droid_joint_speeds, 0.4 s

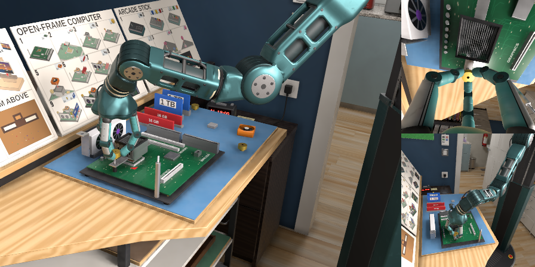R joints -9 33 73 -33 -83 -126, 596 21 89, 0 0 -100, -68 74 0, 20, tips 0 -18 152, 16 9 152, -16 9 152. Torso joints 751. Base. Camera 478 946 563, -8 -91 -41, -100 5 7

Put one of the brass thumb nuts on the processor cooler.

[0.00, 0.00, -0.03, 0.00, 0.03, 0.02, 0.97, 0.000, 0.000, 0.000, 0.000, 0.000, 0.000, 0.000, 0.000, 0.000, 0.000, 0.000, 0.000, 0.000]
